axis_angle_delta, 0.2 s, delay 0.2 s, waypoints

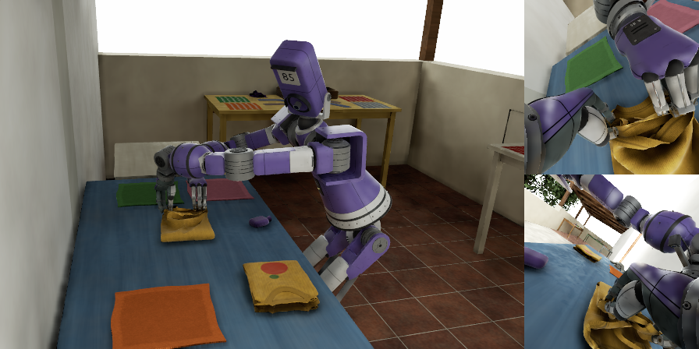R 466 -86 861, 1 48 -88, 4 87 48, 0, tips 16 42 123, 21 56 126, 4 53 124, -12 49 121. L 587 -85 859, -5 27 -96, -15 95 27, 0, tips 16 -43 122, 21 -58 125, 4 -55 124, -13 -52 122. Base. Camera 721 1536 1560, -27 -91 -32, -96 27 5

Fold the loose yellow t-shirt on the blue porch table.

right position: 0.0 -0.5 -1.0; thumb: 0.2 1.6 -0.7; index: 0.0 -1.5 -0.6; middle: 0.0 -0.4 -0.2; ring: 0.0 0.0 0.0
left position: 0.0 -0.5 -1.1; rotation: 0.15 -0.95 0.29 0.2; thumb: 0.1 -1.6 -0.7; index: -0.1 1.3 -0.5; middle: 0.1 0.2 -0.1; ring: 0.0 -0.1 0.0
base: 0.0 0.0 0.0
